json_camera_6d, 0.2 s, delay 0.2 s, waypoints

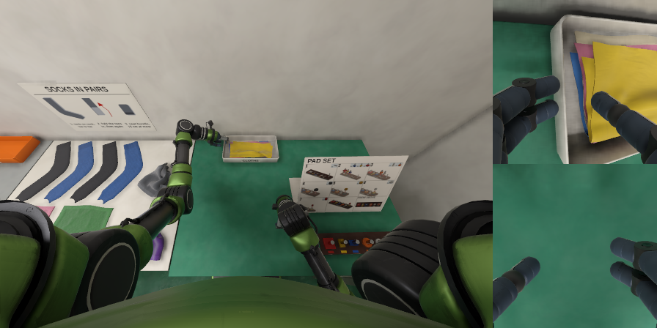R 144 225 721, 0 53 85, -4 85 -53, 60, tips 0 -39 145, 12 38 147, -12 38 147. L -136 -122 939, 38 19 91, 93 -8 -37, 27, tips 0 23 145, 12 -21 146, -12 -21 146. Base. Head 0 58. Camera 1610, 0 -53 -85
{"right": {"position": [0.144, 0.225, 0.721], "rotation": [0.999, 0.034, -0.020, -0.039, 0.848, -0.528], "gripper": 0.060, "thumb": [0.000, -0.039, 0.145], "index": [0.012, 0.038, 0.147], "middle": [-0.012, 0.038, 0.147]}, "left": {"position": [-0.136, -0.122, 0.939], "rotation": [0.000, -0.980, 0.201, 0.925, -0.076, -0.372], "gripper": 0.027, "thumb": [0.000, 0.023, 0.145], "index": [0.012, -0.021, 0.146], "middle": [-0.012, -0.021, 0.146]}, "base": [0.000, 0.000, 0.000], "head": [0.001, 1.013]}

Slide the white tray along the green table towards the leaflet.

{"right": {"position": [0.144, 0.225, 0.721], "rotation": [0.999, 0.034, -0.020, -0.039, 0.849, -0.526], "gripper": 0.060, "thumb": [0.000, -0.039, 0.145], "index": [0.012, 0.038, 0.147], "middle": [-0.012, 0.038, 0.147]}, "left": {"position": [-0.136, -0.115, 0.950], "rotation": [0.000, -0.980, 0.201, 0.925, -0.076, -0.371], "gripper": 0.027, "thumb": [0.000, 0.023, 0.145], "index": [0.012, -0.021, 0.146], "middle": [-0.012, -0.021, 0.146]}, "base": [0.000, 0.000, 0.000], "head": [0.007, 1.015]}
